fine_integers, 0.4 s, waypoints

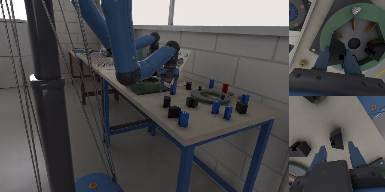R 442 -123 93, -1 0 -100, -76 65 1, 56. L 607 231 124, 0 0 -100, -96 -26 0, 37. Base. Camera -223 -827 402, 55 76 -34, 82 -57 4
44215,-12339,9295,13191,-28473,-86,5635,60700,23068,12371,24959,-19070,-8,3735,0,0,0

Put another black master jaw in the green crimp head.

44148,-12310,9327,13205,-28465,-58,5635,60634,23100,11432,24951,-19049,-41,2635,-4,-9,-3
